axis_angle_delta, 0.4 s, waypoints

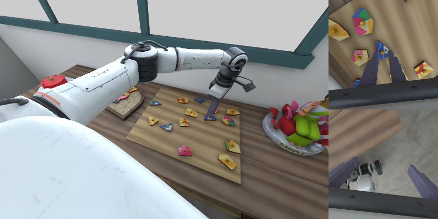R 320 -366 184, 0 0 -100, -42 -91 0, 128. L 586 88 57, -1 0 -100, -99 11 1, 24. Base. Head 36 47. Camera 135 46 494, 55 40 -73, 58 -81 0

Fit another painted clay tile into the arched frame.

right position: -0.1 0.0 0.0
left position: 0.1 -0.2 -0.4; rotation: -0.12 -0.86 0.49 0.2
base: 0.0 0.0 0.0
head: -0.1 0.0
